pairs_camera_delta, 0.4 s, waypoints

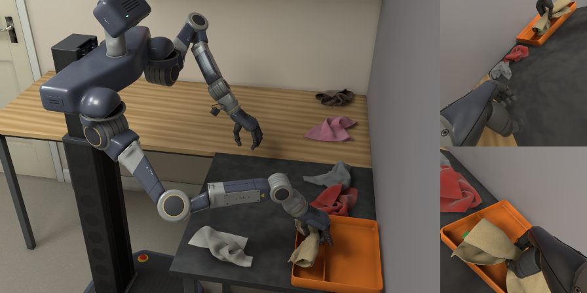R 292 281 1535, 5 85 53, 100 -3 -3, 2, tips 17 33 124, 21 51 126, 4 49 125, -12 48 121, -28 90 109. L 100 -7 1904, 3 85 53, -91 -20 37, 40, tips 15 -20 124, 21 -75 125, 4 -75 125, -12 -75 122, -28 -77 109. Base. Camera 1129, -1 -84 -54

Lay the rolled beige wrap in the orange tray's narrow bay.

R: position x=+6 y=+9 z=+4 grip=-2 thumb thumb_x=+0 thumb_y=+15 thumb_z=-5 index index_x=-1 index_y=-9 index_z=-3 middle middle_x=+0 middle_y=-4 middle_z=-2 ring ring_x=-1 ring_y=+0 ring_z=-1 little little_x=+0 little_y=+0 little_z=+0 | L: position x=+0 y=+0 z=+0 grip=+1 thumb thumb_x=+0 thumb_y=+0 thumb_z=+0 index index_x=+0 index_y=+0 index_z=+0 middle middle_x=+0 middle_y=-1 middle_z=+0 little little_x=+0 little_y=+0 little_z=+0 | base forward=+0 left=+0 turn_left=+0.0
